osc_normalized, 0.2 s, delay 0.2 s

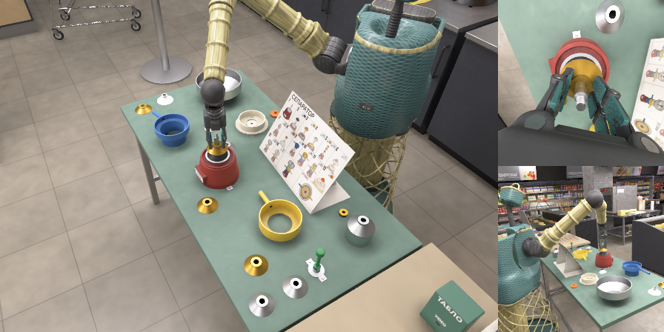R 652 -459 186, 0 0 -100, -55 83 0, 36. Base. Camera 1599 178 1192, -62 -33 -71, -47 88 0

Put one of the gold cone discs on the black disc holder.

[0.000, 0.000, -0.045, 0.000, 0.000, 0.000, 0.49, 0.000, 0.000, 0.000]
